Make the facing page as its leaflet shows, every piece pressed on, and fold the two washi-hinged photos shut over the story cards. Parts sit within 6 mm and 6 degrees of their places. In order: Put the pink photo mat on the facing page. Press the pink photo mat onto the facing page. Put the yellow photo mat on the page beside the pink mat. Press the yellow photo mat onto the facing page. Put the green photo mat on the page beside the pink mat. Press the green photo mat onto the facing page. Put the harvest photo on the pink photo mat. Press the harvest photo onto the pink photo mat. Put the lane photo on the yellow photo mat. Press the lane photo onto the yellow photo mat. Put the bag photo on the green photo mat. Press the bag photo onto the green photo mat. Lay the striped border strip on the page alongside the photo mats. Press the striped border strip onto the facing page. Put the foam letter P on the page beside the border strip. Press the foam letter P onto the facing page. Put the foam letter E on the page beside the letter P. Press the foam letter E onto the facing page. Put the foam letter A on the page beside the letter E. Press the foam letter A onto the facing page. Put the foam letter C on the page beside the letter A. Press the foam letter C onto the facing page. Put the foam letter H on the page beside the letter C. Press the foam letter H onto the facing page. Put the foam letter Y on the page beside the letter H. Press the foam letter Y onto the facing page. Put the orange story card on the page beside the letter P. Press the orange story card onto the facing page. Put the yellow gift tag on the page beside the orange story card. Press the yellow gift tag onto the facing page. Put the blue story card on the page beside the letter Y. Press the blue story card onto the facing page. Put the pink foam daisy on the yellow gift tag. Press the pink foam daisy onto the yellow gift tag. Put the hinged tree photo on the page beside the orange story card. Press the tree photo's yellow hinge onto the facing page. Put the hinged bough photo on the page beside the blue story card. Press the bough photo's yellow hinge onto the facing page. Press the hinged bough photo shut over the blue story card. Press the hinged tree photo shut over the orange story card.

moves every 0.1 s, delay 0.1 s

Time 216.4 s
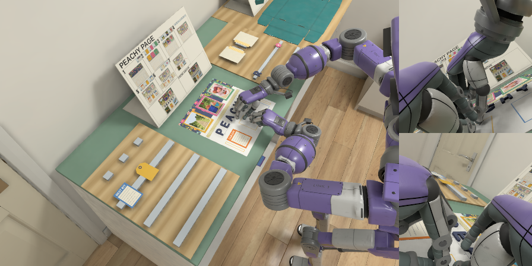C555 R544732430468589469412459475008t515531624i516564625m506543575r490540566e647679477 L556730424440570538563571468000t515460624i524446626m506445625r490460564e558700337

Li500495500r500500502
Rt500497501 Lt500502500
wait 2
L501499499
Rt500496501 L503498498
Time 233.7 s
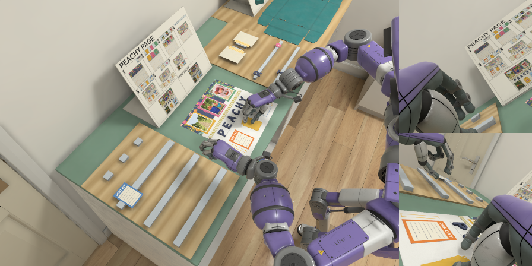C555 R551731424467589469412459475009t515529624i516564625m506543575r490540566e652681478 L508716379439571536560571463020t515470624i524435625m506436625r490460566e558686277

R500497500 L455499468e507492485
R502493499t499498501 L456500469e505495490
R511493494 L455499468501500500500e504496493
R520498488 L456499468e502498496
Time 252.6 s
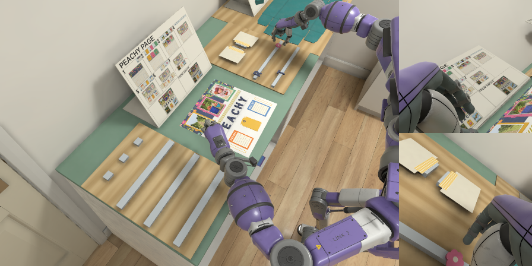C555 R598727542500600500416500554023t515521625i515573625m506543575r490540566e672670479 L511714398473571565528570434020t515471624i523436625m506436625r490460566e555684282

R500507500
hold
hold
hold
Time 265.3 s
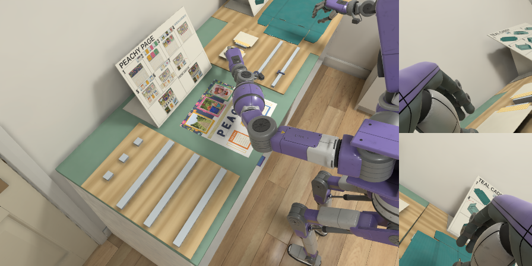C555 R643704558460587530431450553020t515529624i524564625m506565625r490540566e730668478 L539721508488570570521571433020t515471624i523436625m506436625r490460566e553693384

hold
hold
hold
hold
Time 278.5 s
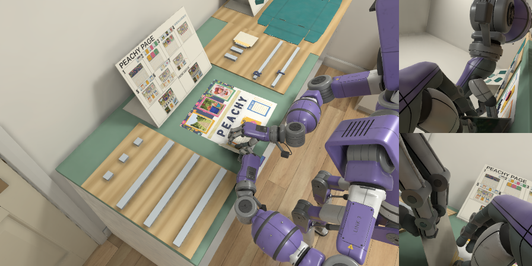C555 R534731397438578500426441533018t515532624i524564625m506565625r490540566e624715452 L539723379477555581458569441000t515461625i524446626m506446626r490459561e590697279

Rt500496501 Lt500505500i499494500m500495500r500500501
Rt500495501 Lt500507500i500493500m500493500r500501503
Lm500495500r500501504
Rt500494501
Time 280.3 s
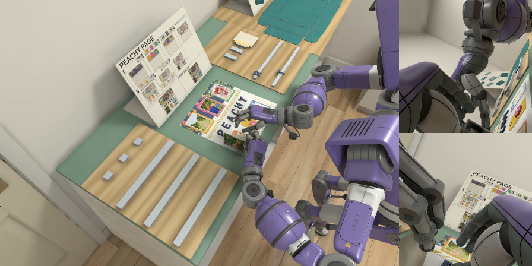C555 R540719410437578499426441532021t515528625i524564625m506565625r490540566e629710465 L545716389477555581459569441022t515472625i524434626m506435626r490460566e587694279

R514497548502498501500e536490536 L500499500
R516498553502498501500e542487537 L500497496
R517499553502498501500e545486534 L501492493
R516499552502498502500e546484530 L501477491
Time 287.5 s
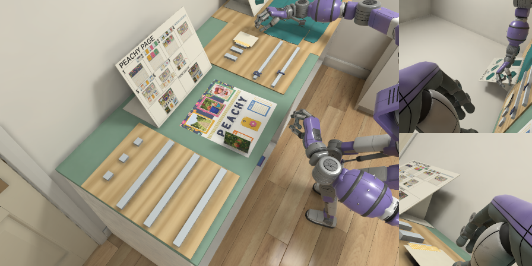C555 R575721562431570480431429490020t515529625i524564625m506565625r490540566e688689545 L584704402457555572476569432022t515472625i524434626m506435626r490460566e655690308

L500492500
hold
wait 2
L500499501
L498498502502499499500
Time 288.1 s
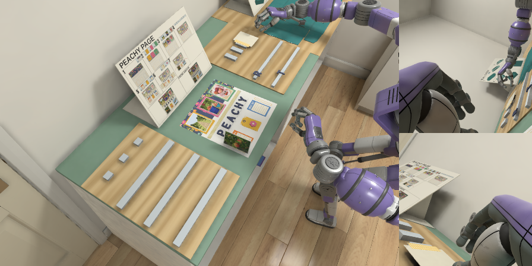C555 R575721562431570480431429490020t515529625i524564625m506565625r490540566e688689545 L584701402457555572476569432022t515472625i524434626m506435626r490460566e655690308

L495497504503498499500
L492496505505496498500
L490494507506495497500
L488492509508494497500e494513505
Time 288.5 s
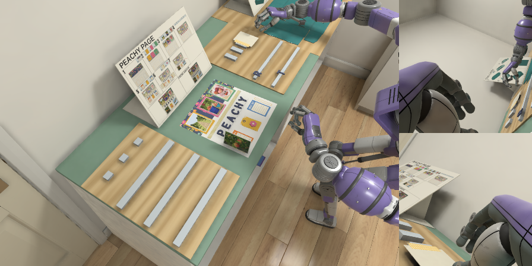C555 R575721562431570480431429490020t515529625i524564625m506565625r490540566e688689545 L583700404455552572479573434022t515472625i524434626m506435626r490460566e654691308

L486492511509494496500e491516507
L484491513510493495500e489516508
L483491514510493493500e487514508
L482490516511492492500e485516510
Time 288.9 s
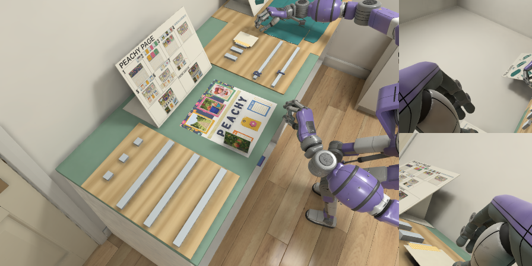C555 R575720562431570480431429490020t515529625i524564625m506565625r490540566e688689545 L576696408452546575489581443022t515472625i524434626m506435626r490460566e650696311

L481490517510492491500e483516511
L481491519510493490500e481515512
L481493520509493489500e479513513
L482494522508493488500e477512515
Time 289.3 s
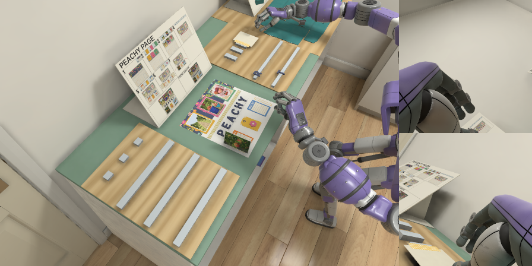C555 R575721562431570480431429490020t515529625i524564625m506565625r490540566e688689545 L568692416450541576506589455022t515472625i524434626m506435626r490460566e643702315

L484495524507494488500
L485496525506495488500
L487499526504495487500e474504516
L490501526502496487500e474502517
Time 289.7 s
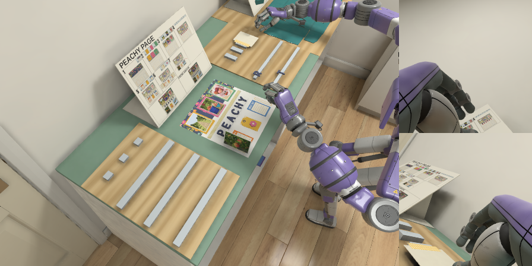C555 R575721562431570480431429490020t515529625i524564625m506565625r490540566e688689545 L561690426451542576525591466022t515472625i524434626m506435626r490460566e632706321

L493503526499497487500e474499516
L494504525497497487500e474496516
L496506524496497488500e475493515
L498507521495498489500e477491513
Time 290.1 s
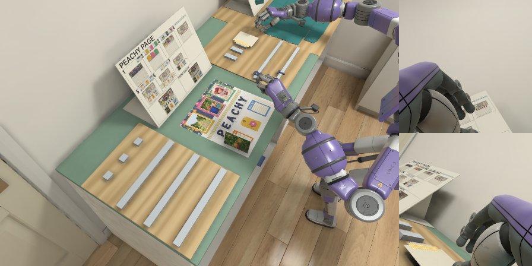C555 R575721562431570480431429490020t515529625i524564625m506565625r490540566e688689545 L558692437456551574544584468022t515472625i524434626m506435626r490460566e621706328

L499508519494498490500e478489512
L500508515493498491500e480488511
L501508512492497492500e482487510
L501508509492497494500e485488509
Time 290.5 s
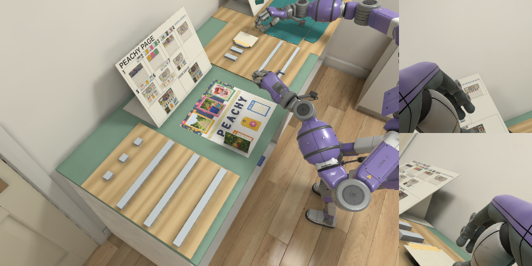C555 R575721562431570480431429490020t515529625i524564625m506565625r490540566e688689545 L557696445462563568557573463022t515472625i524434626m506435626r490460566e612702334

L501507507492498495500e487487507
L501507505493498495500e489489505
L500506503494498496500e490489505
L501505502495498497500e493492503
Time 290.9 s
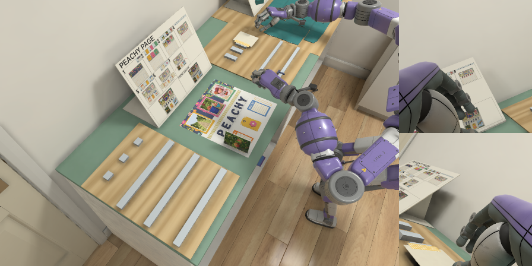C555 R575721562431570480431429490020t515529625i524564625m506565625r490540566e688689545 L558699448466573558564564458022t515472625i524434626m506435626r490460566e606697337

L500503500496498498500e495493503
L501502500497499499500
L500501500
hold
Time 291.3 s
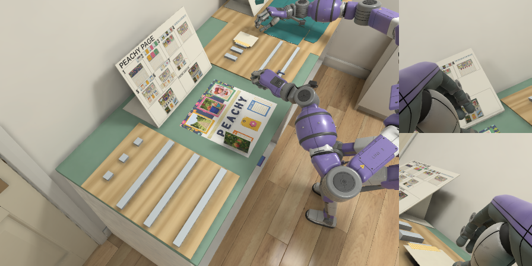C555 R575720562431570480431429490020t515529625i524564625m506565625r490540566e688689545 L558701448467578553567559456022t515472625i524434626m506435626r490460566e604694338

hold
R497508500495499499500 L490502505t500499499i500501499m500501499
R494516501491498499500 L481507509
R493519500493498499500 L480519510t500499500
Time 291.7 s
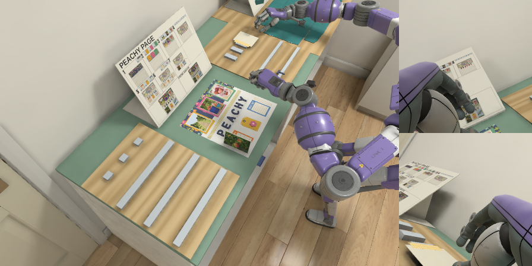C555 R575723562432569476430429493020t515529625i524564625m506565625r490540566e687689544 L555702449466578553567559455020t515471624i524435625m506435625r490460566e603694339

R496516499 L485531507
R499511498 L499537500
R499507498 L513536494
R498503496 L519528491e515510488
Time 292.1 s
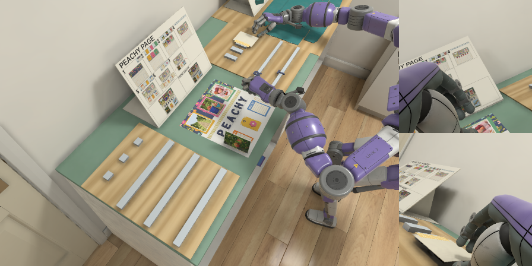C555 R573729562433569472430429495020t515529625i524564625m506565625r490540566e681693541 L552715451467578553567559455020t515470624i524436625m506436625r490460566e604700342

R498501496 L518520492500500499500
R498499496 L512510495
R498499496
R497498496 L500500500
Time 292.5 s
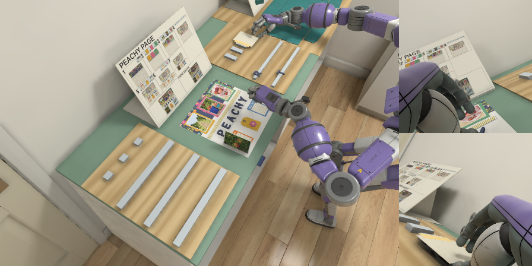C555 R572729560433569473430429495020t515529625i524564625m506565625r490540566e681693541 L558722448467578553568559455020t515470624i524436625m506436625r490460566e609704338

R496498495501500500500
R497496494504498502500
R498494495507496503500
R499494496509494504500
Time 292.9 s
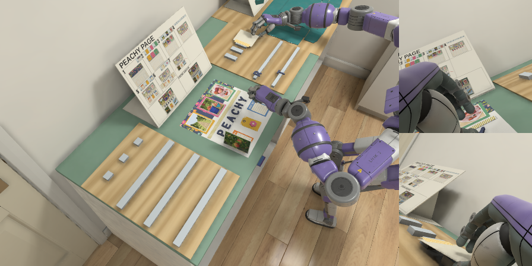C555 R571727558432568474431428491020t515529625i524564625m506565625r490540566e681693541 L558722448467578553568558455020t515470624i524436625m506436625r490460566e609703338

R499493495510494504500t500502500i500498500m500498500
R499493495510494504500t500504499i500499500m500499500r500500499
R499493495510494504500t500505499i500499500m500499500r500500497
R499493495510494504500t500501500r500500499
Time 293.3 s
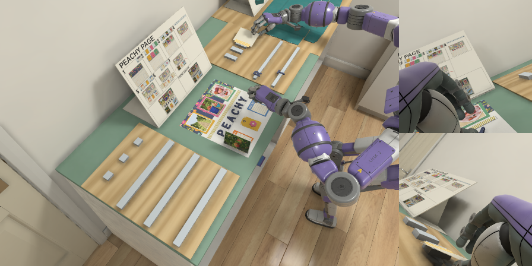C555 R571725556430568478437427474016t515532624i524563625m506563625r490540566e680692541 L558722448467578553568558455020t515470624i524436625m506436625r490460566e609703338

R500493495509494504500t500503500i500499500m500499500r500500499
R500494495509494504500t500500501m500498500r500500502
R499495495509494504500t500501500i500500501m500499500
R499495496510494504500t500503499i500498500m500498500r500500499
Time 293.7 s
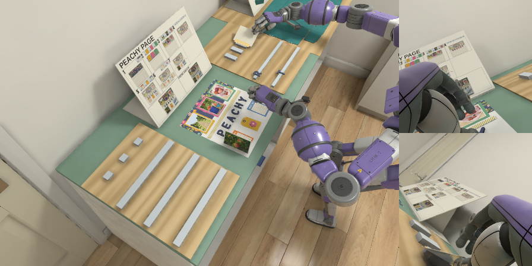C555 R570722554428566481444428459013t515534624i524562625m506562625r490540565e679692541 L558722448467578553568558455020t515470624i524436625m506436625r490460566e609703338

R500495496510494504500t500503500i500496500m500496500r500500501
R500496496509494504500i500494499m500496500r500500501
R500497496509494504500t500499500i500499500m500500501r500500501
R499497496509494504500t500504499i500498500m500498500r500500498
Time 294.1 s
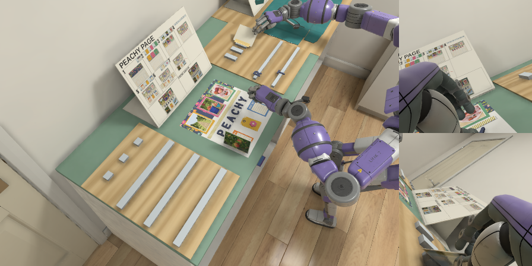C555 R570720552425564483453431445007t515537624i524558625m506558625r490540566e678691541 L558722448467578553568558455020t515470624i524436625m506436625r490460566e609703338

R499497496509494504500t500502500r500500499
R499497497t500503500i500495500m500494499r500500501
R499497498502499501500t500503500i500495500m500495500r500500501
Rt500504500i500495500m500495500
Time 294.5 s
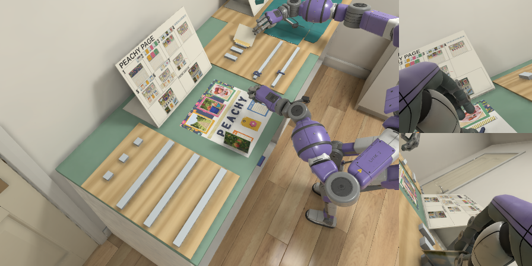C555 R570719551423562485460435435001t515539624i524555625m506555625r490540566e676690541 L558722448467578553568558455020t515470624i524436625m506436625r490460566e609703338

R500499500t500502500i500496500
R500497500t500503499i499498499m500499499r500500499
R500495500r500500497
R500492500t500506498i499497499m500497499
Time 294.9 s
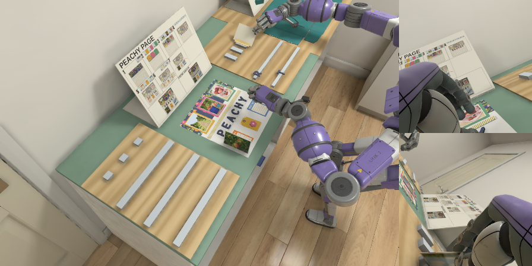C555 R569717551423562485460435435000t515540624i524552626m506553625r490540565e676690541 L558722448467578553568558455020t515470624i524436625m506436625r490460566e609703338

R501490498r500500497
R502487489r500501498
R504486477500499500500
R506488463
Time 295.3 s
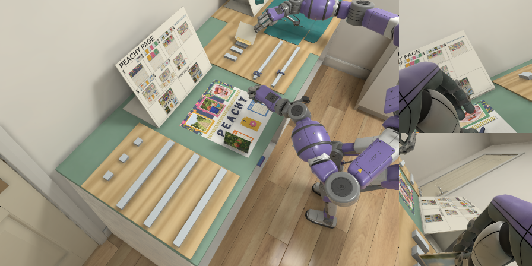C555 R570713548423562485460435435000t515540624i524552626m507552626r490541562e679688542 L558722448467578553568558455020t515470624i524436625m506436625r490460566e609703338

R507492453500499500500
R508495448
R508496446500499500500
R508496446500498500500
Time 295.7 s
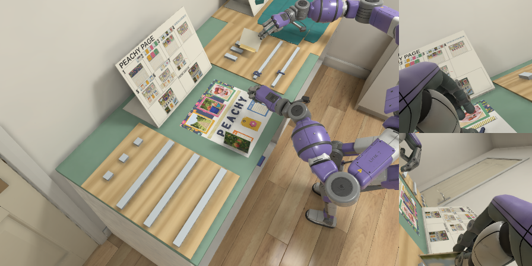C555 R573710528424563485460436434000t515540624i524552626m507552626r490541562e689687545 L558722448467578553568558455020t515470624i524436625m506436625r490460566e609703338

R508498446
R509499446
R509499447500499500500
R508500447500498500500
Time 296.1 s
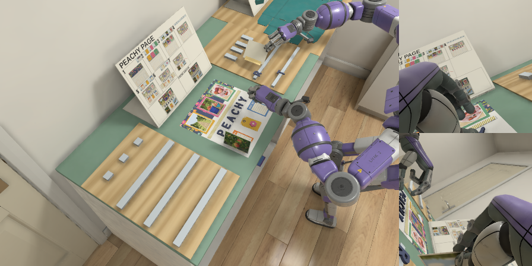C555 R577709506424563484461436434000t515540624i524552626m507552626r490541562e693686546 L558722448467578553568558455020t515470624i524436625m506436625r490460566e609703338

R507501449
R505501468
R502500488
hold
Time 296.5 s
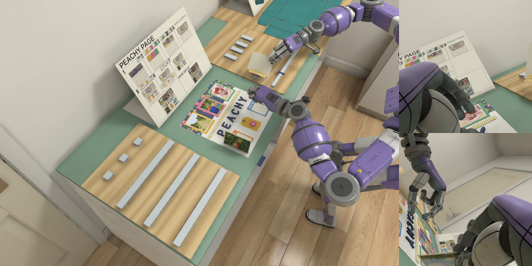C555 R579709489424563483462436433000t515540624i524552626m507552626r490541562e690684546 L558722448467578553568558455020t515470624i524436625m506436625r490460566e609703338

hold
hold
hold
R503501478500499500500
R506502456
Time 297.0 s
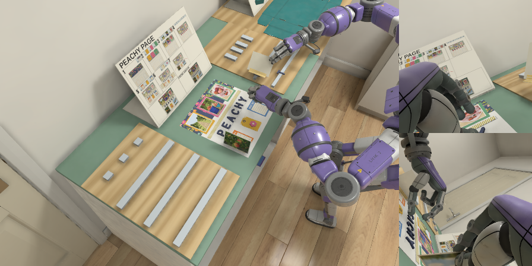C555 R579709489424563483462436433000t515540624i524552626m507552626r490541562e690684546 L558722448467578553568558455020t515470624i524436625m506436625r490460566e609703338

R508504447500499500500
R508506448
R507509459t501505499i500498499m499497498r500500499
R505509472500499500500
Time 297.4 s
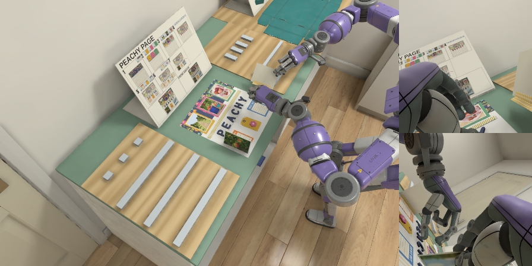C555 R582711469424563482463436433000t515540624i524552626m507552626r490541562e681683544 L558722448467578553568558455020t515470624i524436625m506436625r490460566e609703338

R503506486
R501502495
hold
hold
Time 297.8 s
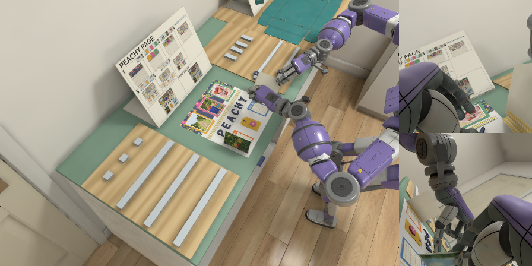C555 R584713461424563481464436433000t515540625i524552626m506552625r490541561e677686542 L558722448467578553568558455020t515470624i524436625m506436625r490460566e609703338

hold
hold
R500500501
hold
R500500501
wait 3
R503510497497497504500
